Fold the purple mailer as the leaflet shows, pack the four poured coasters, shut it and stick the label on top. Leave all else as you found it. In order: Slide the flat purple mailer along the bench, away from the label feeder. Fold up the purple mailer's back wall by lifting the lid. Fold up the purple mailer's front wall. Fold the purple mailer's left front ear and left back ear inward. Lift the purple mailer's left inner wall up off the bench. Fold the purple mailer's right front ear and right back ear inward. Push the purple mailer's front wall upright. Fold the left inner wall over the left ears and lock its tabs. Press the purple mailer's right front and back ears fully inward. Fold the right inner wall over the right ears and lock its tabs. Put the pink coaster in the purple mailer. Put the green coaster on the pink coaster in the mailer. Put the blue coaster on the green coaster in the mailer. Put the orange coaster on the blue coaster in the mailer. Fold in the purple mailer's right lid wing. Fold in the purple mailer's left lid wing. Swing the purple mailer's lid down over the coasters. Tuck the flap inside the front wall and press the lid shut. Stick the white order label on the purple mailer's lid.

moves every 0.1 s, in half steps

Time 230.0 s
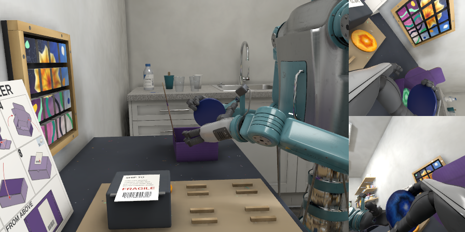C510 R523537466503518402418444488088t514491624i521596625m504593625e606553542 L521539450500491600586449495096t515533610i521374611m504374612e611549381

R491502528529490511500 L481494474469516519500
R492502530534488511500 L481494478468516517500
R492502530534488511500 L482494480468516517500
R493502532534488511500 L482494480468516517500
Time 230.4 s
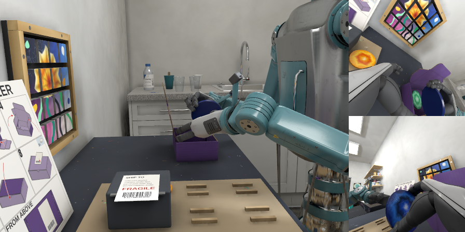C510 R522538473508540409424444468088t514491624i521596625m504593625e598549555 L518538445511515598591459496096t515533610i521374611m504374612e600546372

R493504532534488511500 L482492480466514518500
R492504530534488511500 L482492480467514520500
R491504528534488511500 L483494482469516519500
R491506528534488511500 L483494482468516517500
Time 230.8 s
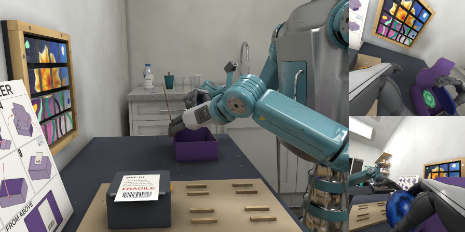C510 R520540480512562422432448448088t514491624i521596625m504593625e589543565 L514538441518539590595471493096t515533610i521374611m504374612e590541365

R491508528534488511500 L480496481468516517500
R491510528534490511500 L478498482469516519500
R490512527534490511500 L477500480469516519500
R490514527536488510500 L475500481468514517500
